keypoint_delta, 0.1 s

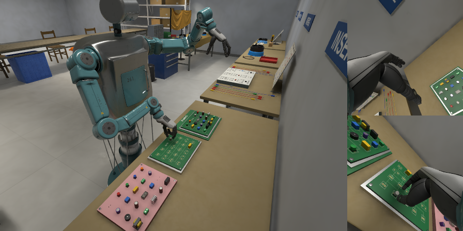R -13 640 795, 4 100 -3, 89 -5 -46, 10, tips 15 29 124, 15 65 126, 7 43 71. L 261 234 1069, 0 100 0, -88 0 48, 96, tips 15 12 123, 21 -106 124, 4 -106 125. Base. Camera 682, 1 53 85, 100 -1 0

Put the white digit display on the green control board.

R490483465496500502504500498t500500500i500500499m500500502 L500500500500500499500499499 B500500500
